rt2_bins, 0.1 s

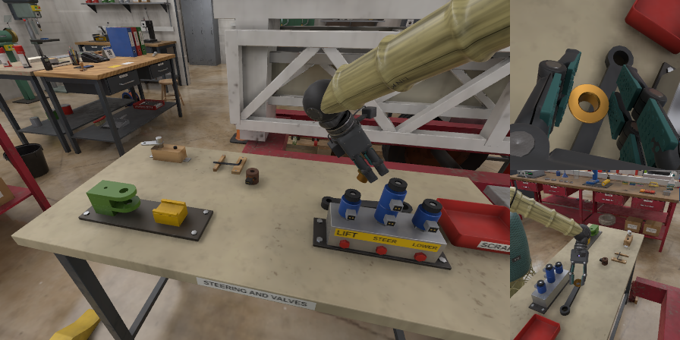R 725 13 997, 34 -56 -75, -85 -53 1, 40. Camera 129 40 1324, 75 38 -54, 46 -89 0

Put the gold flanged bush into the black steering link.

0 128 120 126 121 122 117 182
